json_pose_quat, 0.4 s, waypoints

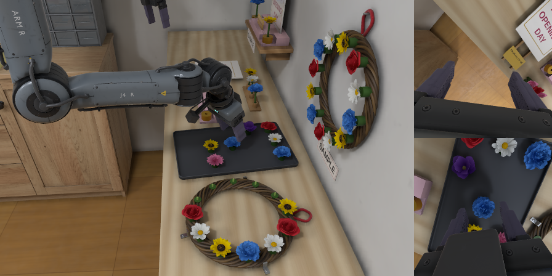R 450 -223 76, 35 9 -93, 24 -97 0, 57. L 445 405 176, 14 -7 -99, 27 -96 11, 94. Base. Camera 74 -872 644, 33 71 -62, 91 -41 0
{"right": {"position": [0.450, -0.223, 0.076], "rotation": [0.022, -0.976, -0.121, -0.182], "gripper": 0.057}, "left": {"position": [0.445, 0.405, 0.176], "rotation": [0.046, 0.987, 0.142, 0.063], "gripper": 0.094}, "base": [0.000, 0.000, 0.000]}

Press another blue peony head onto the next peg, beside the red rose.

{"right": {"position": [0.451, -0.220, 0.065], "rotation": [0.030, -0.972, -0.149, -0.181]}, "left": {"rotation": [0.046, 0.987, 0.142, 0.062]}}
